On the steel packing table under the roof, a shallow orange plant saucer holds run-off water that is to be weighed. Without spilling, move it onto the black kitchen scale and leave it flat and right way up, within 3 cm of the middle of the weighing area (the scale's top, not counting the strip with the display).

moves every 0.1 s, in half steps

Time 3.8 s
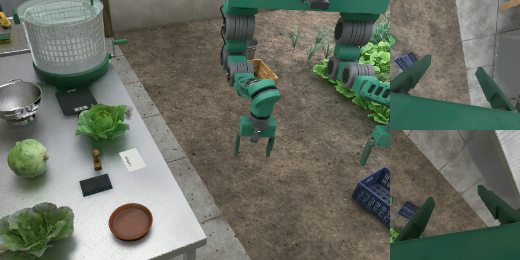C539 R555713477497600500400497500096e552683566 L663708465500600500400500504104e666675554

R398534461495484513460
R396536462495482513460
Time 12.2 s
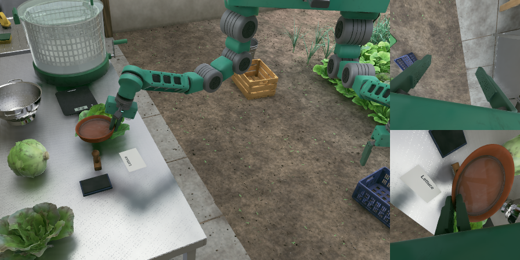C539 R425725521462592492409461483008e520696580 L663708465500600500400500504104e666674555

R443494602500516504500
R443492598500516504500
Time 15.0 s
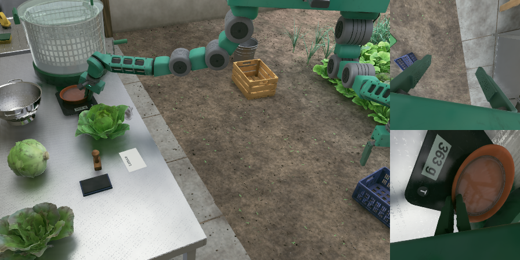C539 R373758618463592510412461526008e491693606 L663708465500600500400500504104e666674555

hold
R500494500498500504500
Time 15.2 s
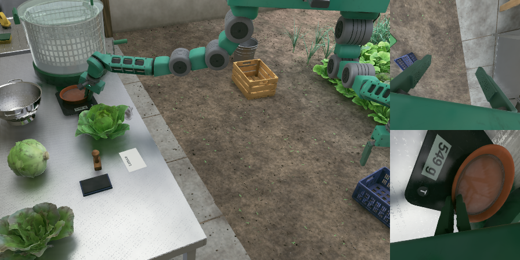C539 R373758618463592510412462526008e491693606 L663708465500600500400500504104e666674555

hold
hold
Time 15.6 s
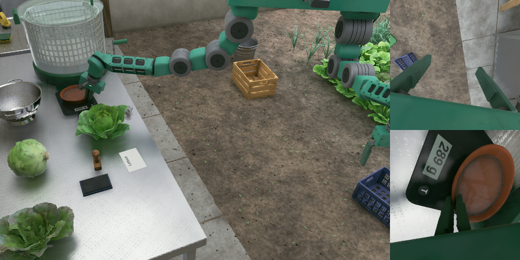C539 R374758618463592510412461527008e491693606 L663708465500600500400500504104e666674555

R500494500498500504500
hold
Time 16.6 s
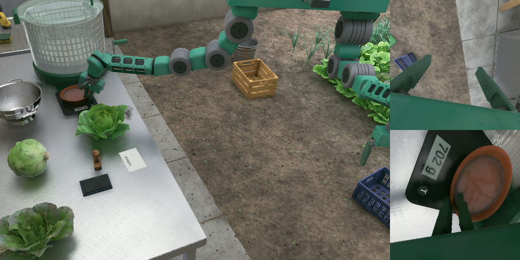C539 R373757619463592510412462526013e491693606 L663708465500600500400500504104e666674555

hold
R502502500
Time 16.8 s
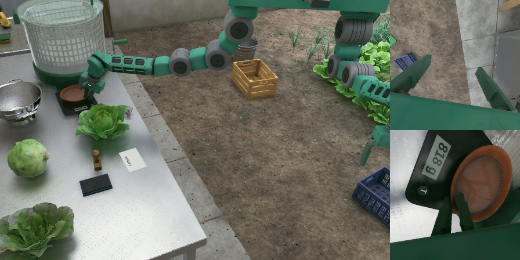C539 R373758619462592510412461526015e491693606 L663708465500600500400500504104e666674555

R502494498502500500500
R508480497502500500515
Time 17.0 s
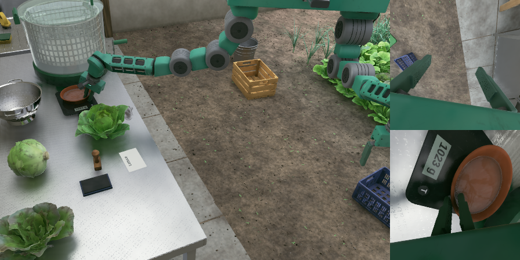C539 R374757619463592510412461526015e492693606 L663708465500600500400500504104e666674555

R518456494
R527434493502500500540
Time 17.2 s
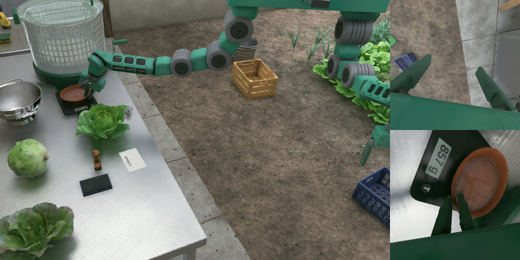C539 R375753618462592511412461526015e493694606 L663708465500600500400500504104e666674555

R533416491502500498540
R533414489500500498540
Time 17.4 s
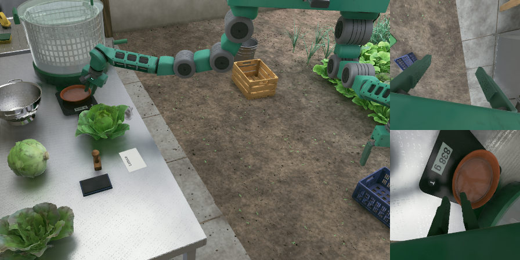C539 R379745617463592511412461526027e496695605 L663708465500600500400500504104e666674555

R527428491500500500540
R522450494500500500540
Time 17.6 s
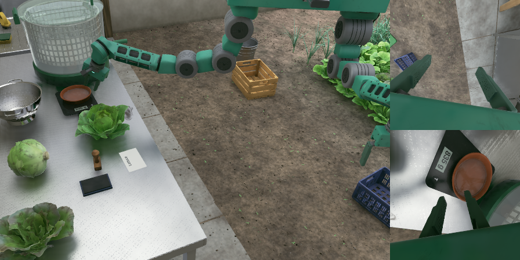C539 R381737616462592511412461526045e499695605 L663708465500600500400500504104e666674555

R512476497500500498540
R504492500500500498540
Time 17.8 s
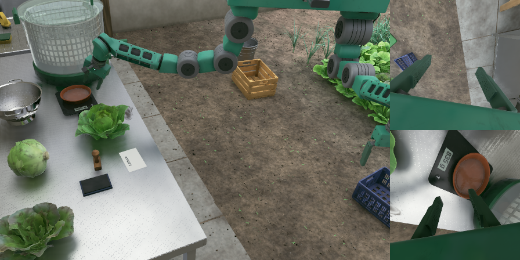C539 R383734616462592511412461526063e499694605 L663708465500600500400500504104e666674555

R500500500500500498540
R500500500500500500532
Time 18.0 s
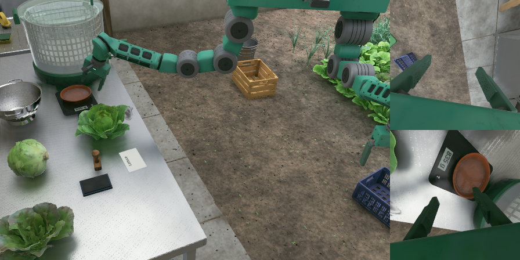C539 R383734616463592511411461526081e499694605 L663708465500600500400500504104e666674555

hold
hold
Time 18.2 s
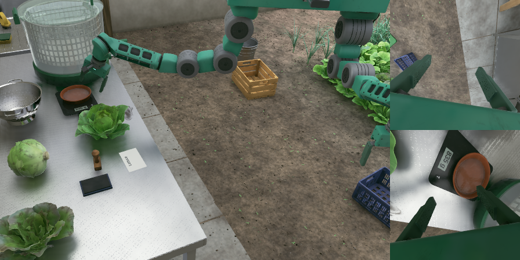C539 R383734616463592511411461526095e499694605 L663708465500600500400500504104e666674555

hold
hold
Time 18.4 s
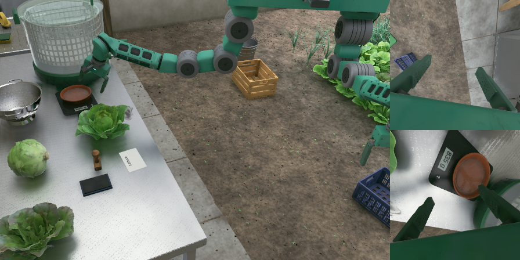C539 R383734616463592511411461526104e499694605 L663708465500600500400500504104e666674555

hold
hold
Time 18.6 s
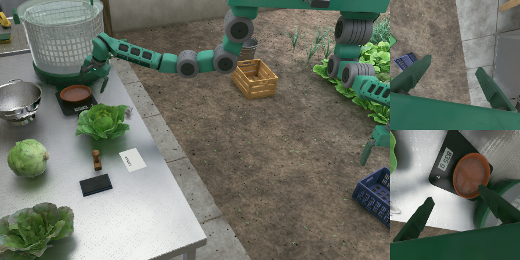C539 R383734616463592511411461526104e499694605 L663708465500600500400500504104e666674555

hold
hold
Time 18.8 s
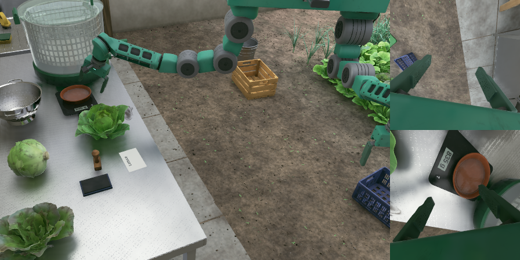C539 R383734616463592511411461526104e499694605 L663708465500600500400500504104e666674555

hold
hold
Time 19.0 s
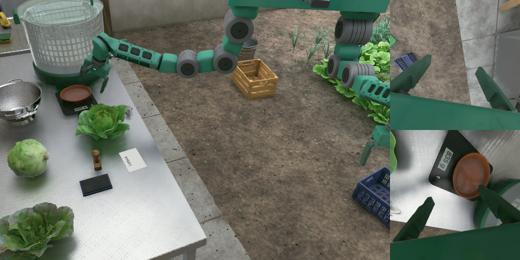C539 R383734616463592511411461526104e499694605 L663708465500600500400500504104e666674555

hold
hold
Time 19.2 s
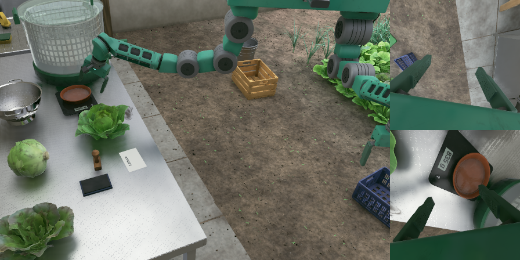C539 R383734616463592511411461526104e499694605 L663708465500600500400500504104e666674555

hold
hold
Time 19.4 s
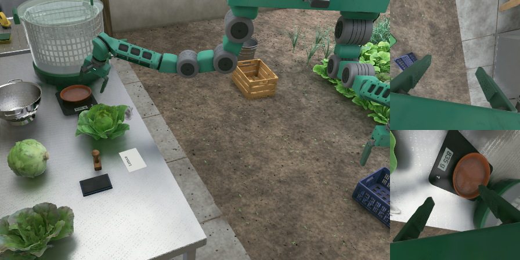C539 R383734616463592511411461526104e499694605 L663708465500600500400500504104e666674555

hold
hold
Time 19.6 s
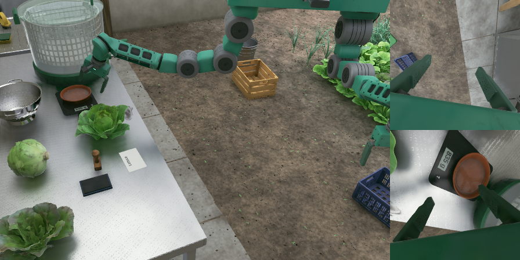C539 R383734616463592511411461526104e499694605 L663708465500600500400500504104e666674555

done
